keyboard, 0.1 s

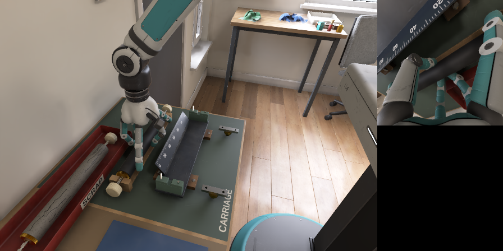R -108 466 517, 5 100 -2, -96 6 28, 33, tips 0 -24 146, 108 -35 133, 13 21 146, -13 21 145, -108 -35 134. Base. Camera 495, 3 61 79, 100 -4 0

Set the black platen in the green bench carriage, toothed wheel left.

> r4 x15 index -2 1 2 little 2 1 1
